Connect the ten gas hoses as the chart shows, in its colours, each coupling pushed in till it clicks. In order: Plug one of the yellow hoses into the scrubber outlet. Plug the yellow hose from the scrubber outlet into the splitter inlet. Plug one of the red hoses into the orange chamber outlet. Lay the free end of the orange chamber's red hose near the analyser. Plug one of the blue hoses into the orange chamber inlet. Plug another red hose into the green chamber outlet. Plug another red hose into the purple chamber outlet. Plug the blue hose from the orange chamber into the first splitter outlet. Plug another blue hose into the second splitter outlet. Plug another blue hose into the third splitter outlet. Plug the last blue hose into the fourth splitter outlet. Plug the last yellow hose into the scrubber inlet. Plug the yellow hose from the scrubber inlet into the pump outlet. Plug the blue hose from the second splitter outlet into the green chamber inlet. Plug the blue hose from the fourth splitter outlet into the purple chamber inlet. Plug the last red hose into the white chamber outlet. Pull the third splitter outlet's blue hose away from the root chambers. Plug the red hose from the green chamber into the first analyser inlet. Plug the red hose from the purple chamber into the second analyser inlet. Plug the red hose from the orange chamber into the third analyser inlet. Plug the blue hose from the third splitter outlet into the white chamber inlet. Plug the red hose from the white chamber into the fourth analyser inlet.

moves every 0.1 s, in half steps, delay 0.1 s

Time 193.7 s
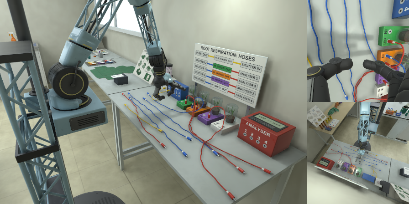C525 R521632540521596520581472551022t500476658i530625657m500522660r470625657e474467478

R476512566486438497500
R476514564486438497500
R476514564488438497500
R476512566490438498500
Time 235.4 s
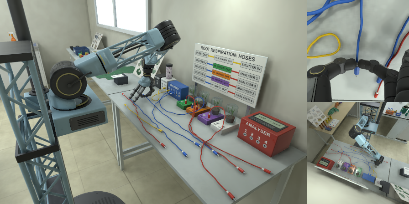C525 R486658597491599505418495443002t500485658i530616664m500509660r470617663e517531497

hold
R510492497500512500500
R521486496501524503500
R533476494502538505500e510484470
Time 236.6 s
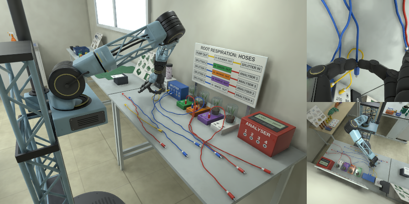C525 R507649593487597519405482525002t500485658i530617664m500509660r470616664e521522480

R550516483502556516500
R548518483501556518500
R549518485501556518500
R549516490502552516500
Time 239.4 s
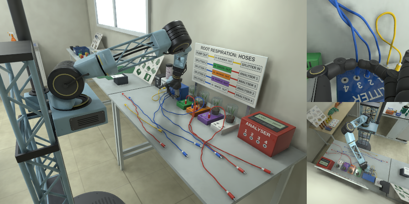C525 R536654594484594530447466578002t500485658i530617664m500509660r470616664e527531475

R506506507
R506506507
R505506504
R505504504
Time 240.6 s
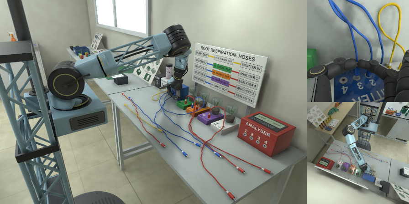C525 R538657596485594530447466578001t500485658i530616665m500509660r470615664e527534477

hold
hold
hold
R500496504502502501500
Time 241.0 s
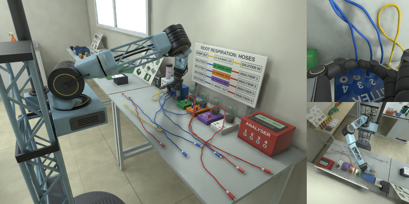C525 R538656596485594530447466578001t500485658i530614666m500509660r470615665e527534477

R501492509i500503497r500498502
R504492510r500497502
R509494510
R510498508t500504498r500499500
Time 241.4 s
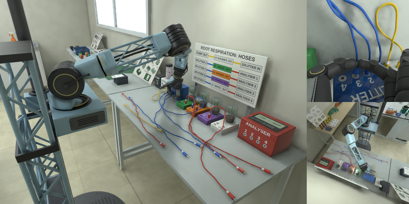C525 R539655597485594531448466578000t500485658i530612667m500508660r470612667e527534478

Ri500505496m500494497r500499500
Rt500505498
Rm500493496r500499501
Rt500506497i500504497m500492496
Rm500491495r500499501
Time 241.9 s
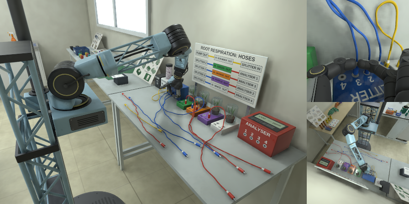C525 R539655598485594531448466578000t500485658i530613667m500508660r470611668e527535478

Rr500498501
R507496505t500507496i500502498m500490494r500497502
R512494507
R516494509t500508496i500501499m500488493r500497502
R517494511
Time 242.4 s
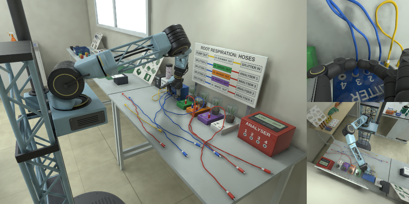C525 R539655598484594531448466578000t500485658i530610669m500508660r470608669e527535478

R521494513t500510495i500503498m500487492r500496502
R517496511m500486491r500496502
Rt500511494i500502499m500485491r500496502
R517496511m500484490r500496502
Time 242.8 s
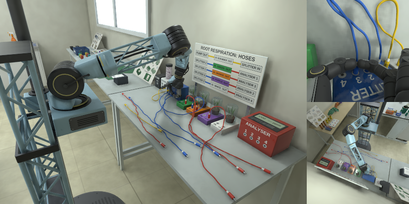C525 R540655598484594531447466578000t500485658i530612668m500508660r470605671e527536479

Rt500512493i500499501m500483489r500495503
hold
Rt500513492i500498501m500482488r500495503
Ri500498501r500494503
hold
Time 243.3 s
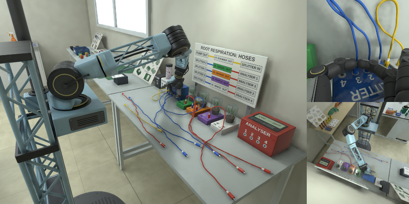C525 R540655598484594531447466578000t500485658i530608670m500508660r470602673e527536479

R510498506i500502499m500481487r500494503
R502498501i500505497
Rt500509494m500488491r500504498
R502500501499500502500t500500498i500512491m500501497r500512494
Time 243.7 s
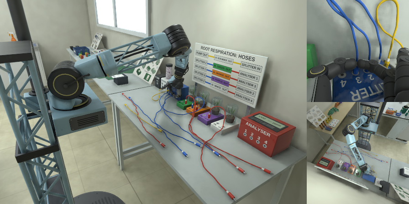C525 R540655598485594531447466578000t500485659i530608671m500508660r470598675e527535478

Rt500494500i500509493m500510499r500516491
Rt500492500i500514489m500512500r500514491
Rt500492501r500514490
R502498501t500494500i500507494m500505501r500512491
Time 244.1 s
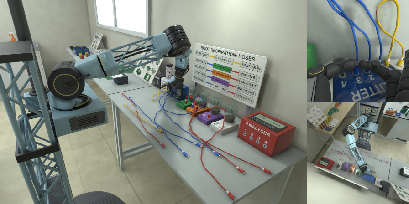C525 R540655598484594531447466578014t500480658i530620661m500517659r470614666e527535478

Rt500498500r500512490
Rt500501500r500509491
Rt500501500r500509491
Rr500509491
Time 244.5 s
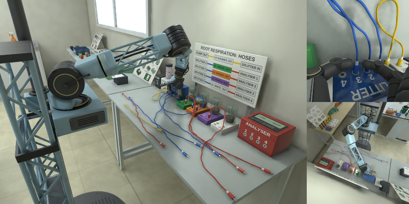C525 R540655598484594531447466578019t500478658i530624657m500520660r470625657e527535478

hold
Rr500500499
R498496499r500494506
R499480491r500493507
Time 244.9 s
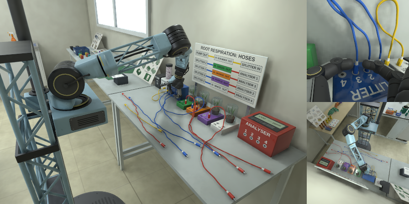C525 R540655598484594531448466578019t500478658i530625657m500520660r470630652e527535478

R498462484
R487446478501496498500
R468442478498488495500
R434450488496470490500e483448495
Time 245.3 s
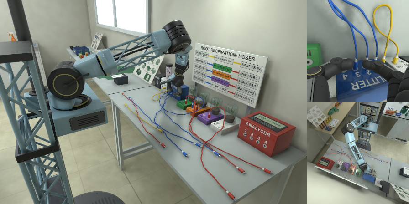C525 R538647595485594531446466577019t500478658i530625657m500520660r470625657e525526474

R402464501494452483500t500498500m500502500e477456514
R385476507495442481500e471458529
R380478508492440482500e465456538
R381478506494442483500e466462540
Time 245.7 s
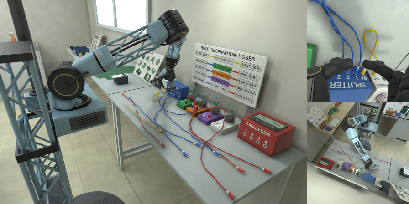C525 R518639595487597523419477554022t500477658i530625657m500521660r470625657e519516479

R380480509494440483500e466468542
R379492511495440485500
R380504514494442487500
R382520515495444491500
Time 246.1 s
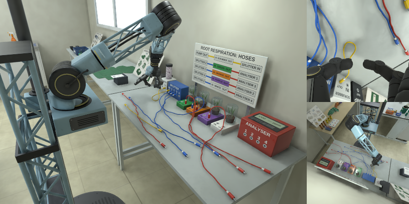C525 R493637596491599515402489514023t500476658i530625657m500522660r470625657e512511489

R385532518496446494500
R388540521497446497500e483538564
R390542522497448497500e482544566
R396546518497452497500
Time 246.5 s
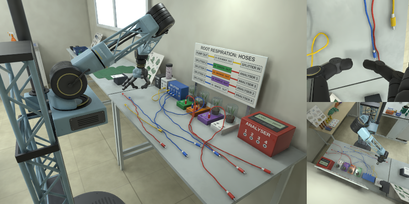C525 R468643600491599509404494474023t500476658i530625657m500522660r470625657e507517503

R410548515498458499500
R444548510500474500500
R481542503
R498524499
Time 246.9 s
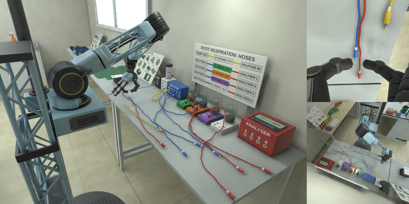C525 R453654603491599505413495451023t500476658i530625657m500522660r470625657e503524512

hold
hold
hold
R500502500
R502504501
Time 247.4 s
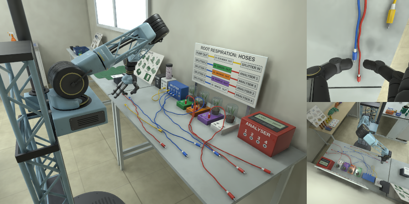C525 R453656603491599506413495451023t500476658i530625657m500522660r470625657e504525513

R503508503
R503510503500502500500
R500510504
R500508504
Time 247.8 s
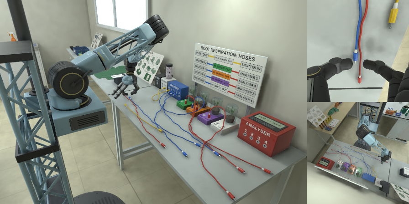C525 R453658604491599505413495452023t500476658i530625657m500522660r470625657e503526513

R500508504
R503510503
R502510505500502500500
R502508505e502514505
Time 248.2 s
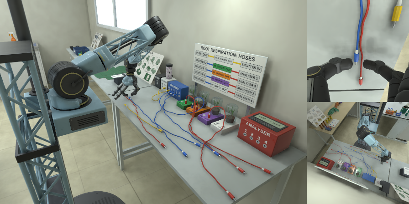C525 R454660605491599505412495452023t500476658i530625657m500522660r470625657e503528515

R501508503
R502510501
R500510500
R499510502
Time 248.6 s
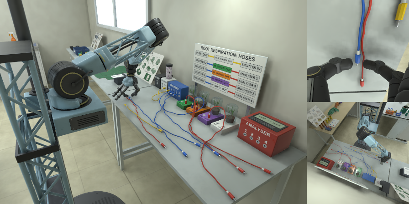C525 R454662605491599505412494453023t500476658i530625657m500522660r470625657e504530515

R502510501
R502508501
R500506500
R500506500
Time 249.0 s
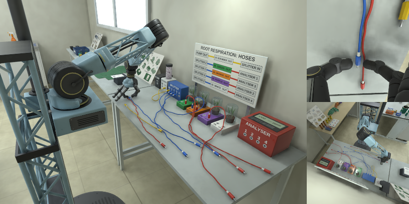C525 R454664606491599505412495453023t500476658i530625657m500522660r470625657e504531516

R501506498
R501506498
R500506500
R500506500
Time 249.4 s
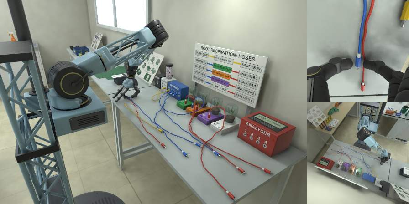C525 R454665606491599506412495453023t500476658i530625657m500522660r470625657e504532516

R500500500
Rm500500501
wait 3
Rm500500501
R500498500
R502496501498500499500
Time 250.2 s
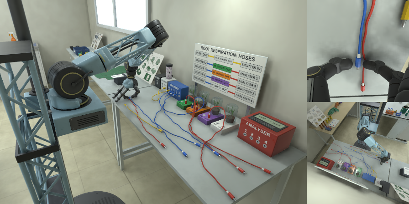C525 R454665606491599505412495453022t500476657i530625657m500521660r470625657e503532516

R506492502
R514494508
R522496509
R523500501
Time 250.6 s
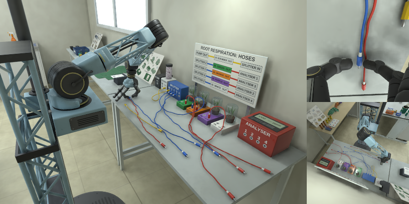C525 R456664607491599505412494453023t500476657i530625657m500522661r470625657e504532516

R520500489
R515500478501500498500m500500499
R513498477
R506498485
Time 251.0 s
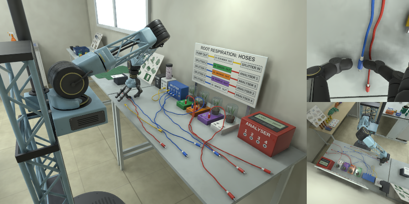C525 R460664604492600505412495453023t500476657i530625657m500522660r470625657e505530513

hold
R500500500
hold
R500500500
R500504500
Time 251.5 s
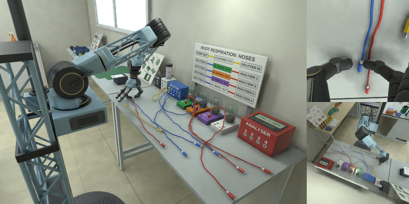C525 R460664603492600505412495453023t500476658i530625657m500522660r470625657e506530513

R500506500
R500506500
R500506500
R500506500
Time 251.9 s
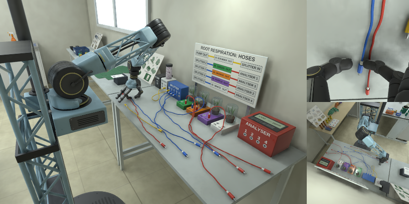C525 R460665603492600505412495453023t500476658i530625657m500522660r470625657e506531513

R500506500
R501506498
R500500500m500500501
R500498500t500500501
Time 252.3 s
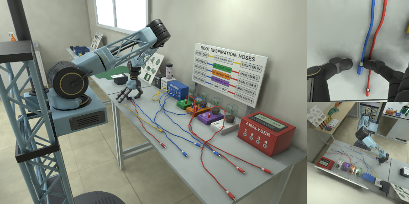C525 R460666603492600505412495453023t500476657i530625657m500522660r470625657e506531513

hold
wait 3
R500500496
R496500494t500502500m500498500
Rt500505500m500495500
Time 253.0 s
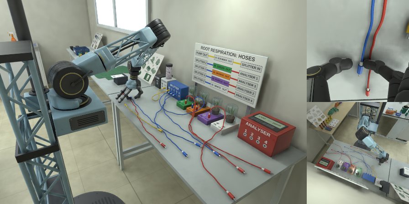C525 R460665603492600505412495453022t500476658i530625657m500522660r470625657e506530513

Rm500495500
Rt500504500m500495500
R501500498t500504500m500495500
Rm500495500
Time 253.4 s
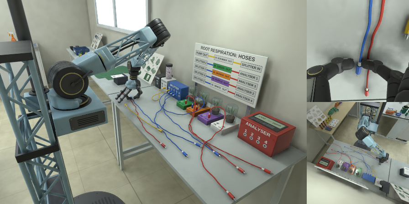C525 R460665602492600505412495453013t500481658i530625657m500516660r470625657e505530513

Rt500504500m500495500
Rt500504500m500495500
Rt500504500m500495500
Rt500505500m500495500
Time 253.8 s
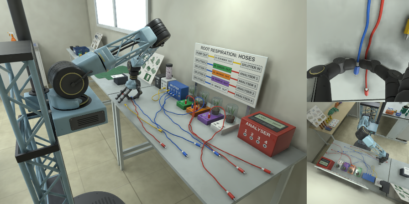C525 R460665602492600505412495453004t500485659i530625657m500511660r470625657e506530513

Rt500502498i500499500m500496498r500499501
Rt500503497i500497503m500494496r500496504
Rt500503497i500495505m500493496r500494505
R500498500i500494505
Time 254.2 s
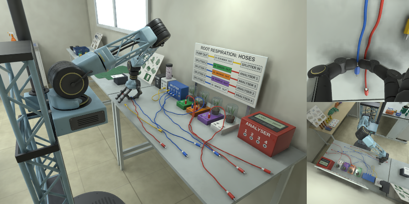C525 R460665602492600505412495453001t500486658i530623658m500510660r470623659e506530513

R501494498i500497502
R504494491i500498501r500497502
R508496481i500497502r500497503
R513498473i500495504r500495504
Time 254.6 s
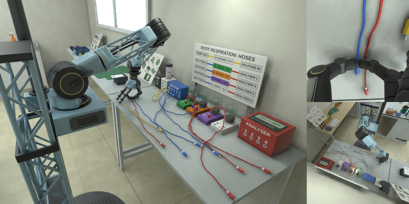C525 R460665601492600505412495453000t500486658i530618662m500510660r470617663e506529512

R515496469i500494504r500495504
R514490471i500495504r500499501
R511480479i500496503r500499501
R505472489
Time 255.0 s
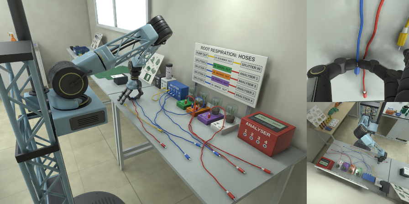C525 R463663595492600505412495453000t500486658i530612667m500510660r470615666e508525507

R502468496i500498501r500501499e503488486
R500478500
hold
R500500500r500499500
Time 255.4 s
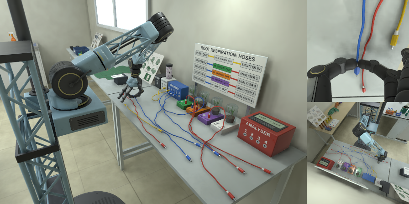C525 R464658594492600505412495453000t500486658i530609668m500510660r470615665e509523505

hold
Rr500496502
R510494497500506500500r500496503
R530482495502518501500
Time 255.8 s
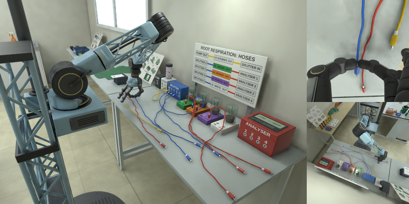C525 R464658594492600505412495453000t500486658i530609668m500510660r470612667e509522504

R556468490503532503500
R579456487505548504500
R595452484505558504500i500501500
R601456480506562507500i500502499r500502499e521466431
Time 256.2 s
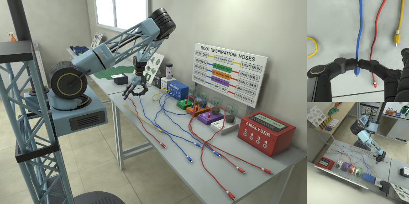C525 R477651592492599510402494479000t500486658i530610668m500510660r470610669e511514494

R603468479506562511500i500502498r500503498
R604486477506562513500i500502498r500503498
R600502478505562515500i500503498r500503498
R593518477505562519500i500503498r500502498
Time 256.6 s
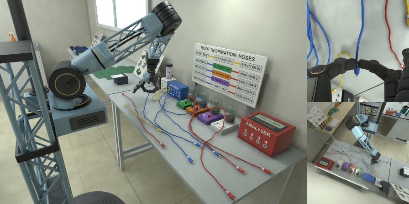C525 R498645588491598517404486524000t500486658i530612667m500510660r470613667e517512481

R593528477504560521500r500502498
R591532477504560521500i500501499
R586532479503558520500e533540457
R585532482503554519500e530544463
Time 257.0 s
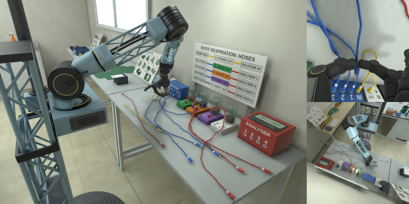C525 R518651584485596526427472563000t500486658i530614665m500510660r470615665e524519471

R577528492503540514500e523540475
R558520506501520507500e515534495
R535512514e509526506
R515506510e502512505
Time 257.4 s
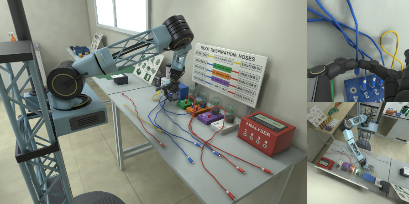C525 R532656583483594530447466578000t500486658i530615665m500510660r470615665e527527468

Re499500502
hold
hold
R502500501i500498502r500498502
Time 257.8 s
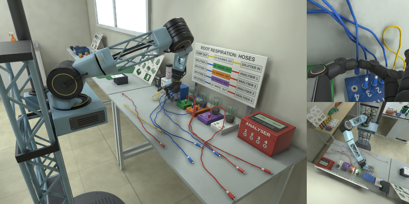C525 R533657584484594530447466577000t500486658i530615665m500510660r470615665e527527469

R504496500i500497503r500496503
R508494501i500496503
R510494502r500497502
R510496502
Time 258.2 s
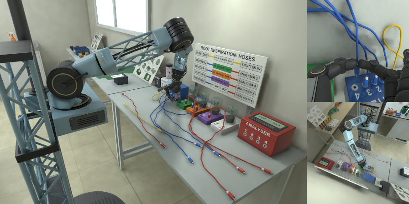C525 R534656584484594530447466577000t500486658i530612667m500510660r470612667e528528468

R510496502i500499501r500498501
R510496502
R512496503
R512494503
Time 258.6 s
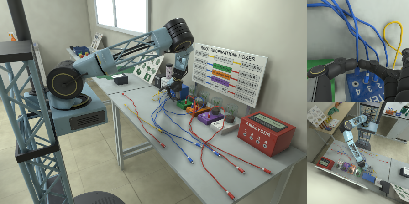C525 R536655585484594530447466577000t500486658i530610668m500510660r470609668e528528468

R510494502i500501499
R508496501
R510496502
R510496502i500499500
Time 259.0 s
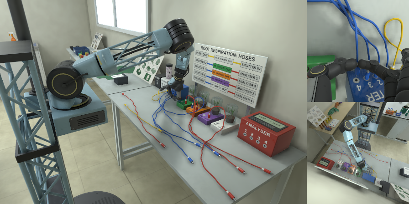C525 R539654585484594530447466577000t500486658i530611668m500510660r470609668e528529468

R509496504
R509496504
R509500506
R508504507
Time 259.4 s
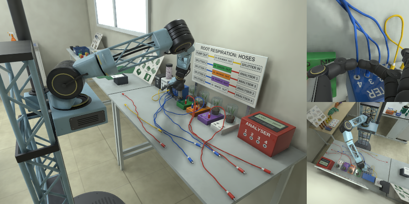C525 R541654586484594530447466577000t500486658i530609668m500510660r470609668e528530469

R506506507
R506506507
R505504504
R505504504
